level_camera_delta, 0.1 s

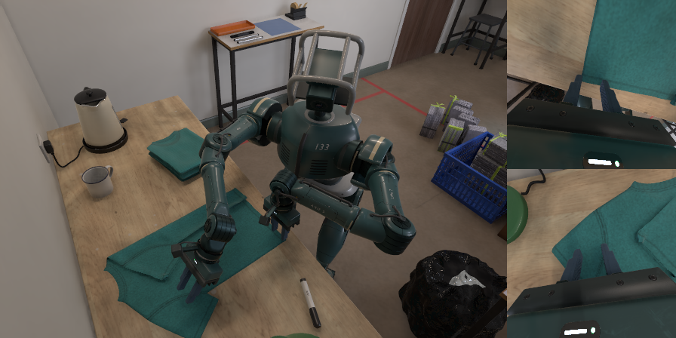R -176 829 437, -45 82 -36, -62 0 79, 36. L 80 851 648, 0 100 0, -62 0 78, 34. Base. Camera 1767, 0 67 74, 100 0 0

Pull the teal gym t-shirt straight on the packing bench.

R500500500 L491500514500500500500 B506513500
